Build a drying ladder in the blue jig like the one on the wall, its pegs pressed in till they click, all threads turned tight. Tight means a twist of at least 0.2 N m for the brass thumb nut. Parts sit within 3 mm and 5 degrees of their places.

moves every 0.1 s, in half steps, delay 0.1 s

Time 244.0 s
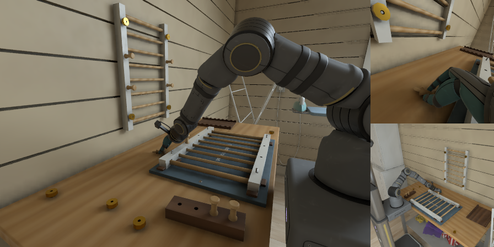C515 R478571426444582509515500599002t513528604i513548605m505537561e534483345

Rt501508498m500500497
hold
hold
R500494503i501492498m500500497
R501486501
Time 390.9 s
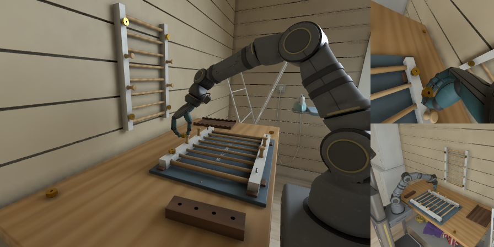C515 R503549418513599500401513490019t512522604i520555605m505553605e574479368

R631500545500438500500
R634500542500438500500
R635500540500436500500
R635500540501436498500
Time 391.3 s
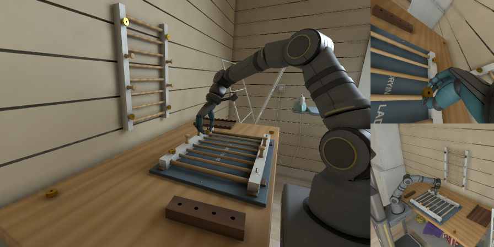C515 R527549427511599506413512453019t512522604i520555605m505553605e581481374

R634500538501436498500
R634500538499438497500
R633500539499438497500
R635500540499440497500
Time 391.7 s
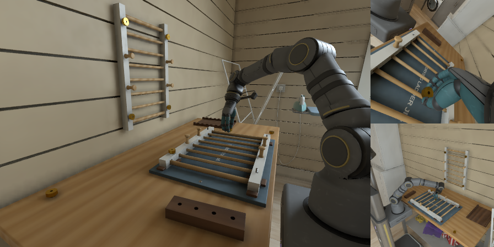C515 R552549435507599510438512422019t512522604i520555605m505553605e587485380

R635502540501444498500
R633504539501454498500
R631508540501466498500
R613512535502478496500
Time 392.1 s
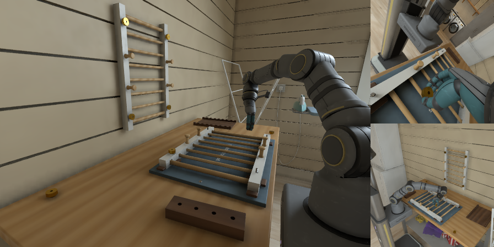C515 R577550442503599511469512406019t512522604i520555605m505553605e593491386

R585518525
R548516514
R521510507
hold
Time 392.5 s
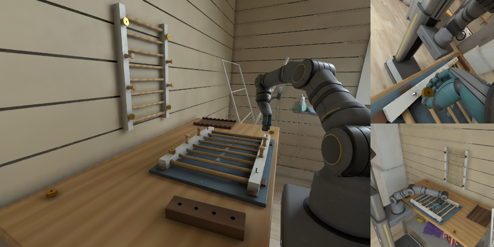C515 R594552447503599512478512403019t512522604i520555605m505553605e598497390

hold
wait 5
R498498499
R496498498
hold
